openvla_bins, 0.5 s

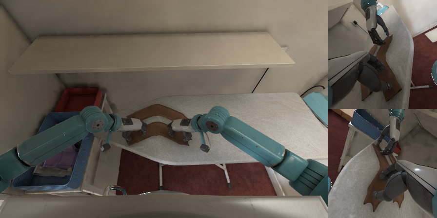R 66 120 639, 0 58 81, -89 -36 26, 44, tips 15 17 124, 21 76 125, 4 76 125. L -122 118 641, 0 58 81, -89 37 -26, 43, tips 15 -18 124, 21 -76 126, 4 -76 125. Base. Head 0 54. Camera 1503, 0 -58 -81

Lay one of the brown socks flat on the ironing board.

126 137 136 128 128 128 116 128 128 128 128 128 128 128 128 128 130 136 135 128 128 128 115 128 128 128 128 128 128 128 128 128 128 128 128 128 128
